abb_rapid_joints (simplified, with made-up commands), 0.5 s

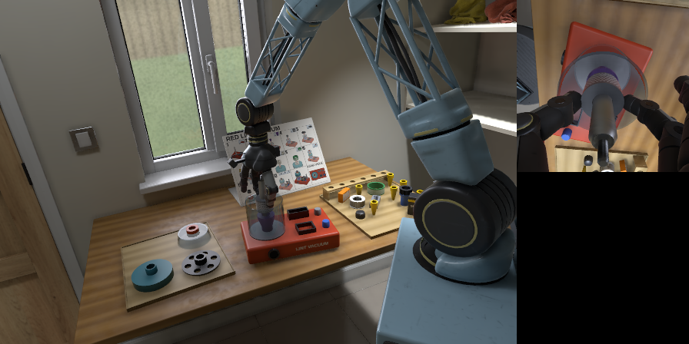R joints 24 23 2 117 -1 40 18, 584 -220 188, 0 0 -100, 77 -63 1, 49, tips 0 -38 176, 30 96 176, 0 34 178, -30 94 176. Torso joints 507. Base. Camera 119 649 699, 44 -80 -40, -89 -44 -10
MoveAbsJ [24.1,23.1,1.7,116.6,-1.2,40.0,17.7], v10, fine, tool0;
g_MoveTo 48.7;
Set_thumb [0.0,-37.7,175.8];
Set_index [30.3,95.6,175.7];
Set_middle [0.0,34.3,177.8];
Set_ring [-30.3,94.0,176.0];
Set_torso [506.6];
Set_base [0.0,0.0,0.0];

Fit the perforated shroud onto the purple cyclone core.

MoveAbsJ [24.0,23.7,1.6,116.9,-1.2,38.9,17.7], v20, fine, tool0;
g_MoveTo 34.2;
Set_thumb [0.0,-31.7,174.8];
Set_index [30.3,95.2,175.9];
Set_middle [0.0,25.3,175.8];
Set_ring [-30.3,94.1,175.9];
